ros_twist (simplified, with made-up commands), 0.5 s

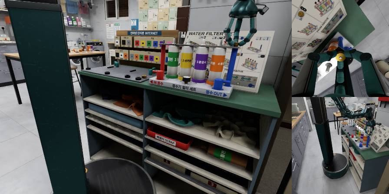R 556 -132 973, -1 0 -100, -71 -71 1, 21, tips 0 -19 151, 16 9 151, -16 9 151. Base. Camera -57 -603 983, 39 85 -35, 91 -41 2

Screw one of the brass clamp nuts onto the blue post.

twist: {linear: {x: 0.000, y: 0.000, z: 0.001}, angular: {x: 0.00, y: 0.00, z: -0.93}}
gripper: {position: 0.024}
thumb: {thumb_x: 0.000, thumb_y: -0.039, thumb_z: 0.018}
index: {index_x: 0.046, index_y: 0.025, index_z: 0.028}
middle: {middle_x: -0.046, middle_y: 0.026, middle_z: 0.028}
cmd_vel: {linear: {x: 0.000, y: 0.000}, angular: {z: 0.000}}
